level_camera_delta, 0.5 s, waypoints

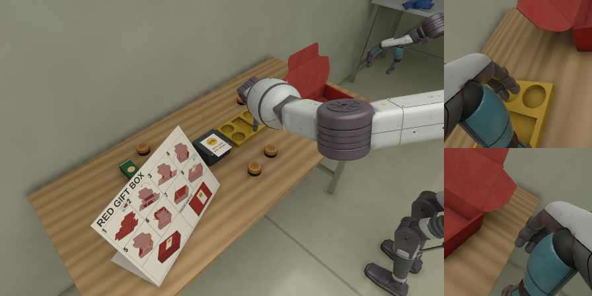R 726 744 1221, -18 98 -9, -77 -8 63, 70, tips 21 13 153, 30 103 155, 6 104 155. L 118 823 962, 1 100 -1, -9 -1 -100, 97, tips 21 0 153, 30 -117 155, 6 -117 154. Base. Camera 1697, -3 72 69, 100 4 0

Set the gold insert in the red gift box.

R500500500500500500501t500500500i500500500m500500500 L470506494502533501522t500512499i500489500m500488500
